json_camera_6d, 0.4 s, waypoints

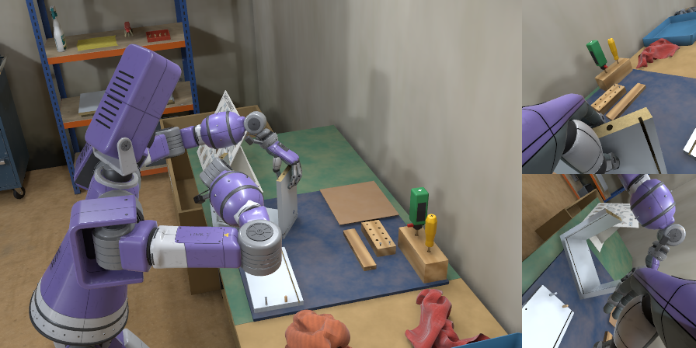R -24 101 1675, 53 73 43, -3 -49 87, 40, tips 15 19 124, 21 74 125, 4 74 125, -12 75 122. L 82 32 1925, 1 95 32, -97 -7 25, 9, tips 14 -35 124, 22 -59 125, 4 -61 125, -12 -63 122. Base. Camera 1999, -6 -87 -49
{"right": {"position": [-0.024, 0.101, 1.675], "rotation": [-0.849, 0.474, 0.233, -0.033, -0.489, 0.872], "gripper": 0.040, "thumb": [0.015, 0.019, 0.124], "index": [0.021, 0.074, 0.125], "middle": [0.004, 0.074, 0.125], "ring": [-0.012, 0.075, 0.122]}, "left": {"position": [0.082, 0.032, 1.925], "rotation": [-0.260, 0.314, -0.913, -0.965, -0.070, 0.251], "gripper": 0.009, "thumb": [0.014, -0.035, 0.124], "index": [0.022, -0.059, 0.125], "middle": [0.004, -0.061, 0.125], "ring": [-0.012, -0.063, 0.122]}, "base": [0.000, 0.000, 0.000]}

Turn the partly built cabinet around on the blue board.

{"right": {"position": [-0.023, 0.101, 1.676], "rotation": [-0.849, 0.477, 0.226, -0.042, -0.488, 0.872], "gripper": 0.040, "thumb": [0.015, 0.018, 0.125], "index": [0.021, 0.075, 0.125], "middle": [0.004, 0.074, 0.125], "ring": [-0.012, 0.075, 0.122]}, "left": {"position": [0.086, 0.016, 1.957], "rotation": [0.046, 0.312, -0.949, -0.996, 0.087, -0.020], "gripper": 0.000, "thumb": [0.025, -0.082, 0.093], "index": [0.020, -0.033, 0.111], "middle": [0.005, -0.045, 0.117], "ring": [-0.012, -0.052, 0.118]}, "base": [0.000, 0.001, 0.000]}
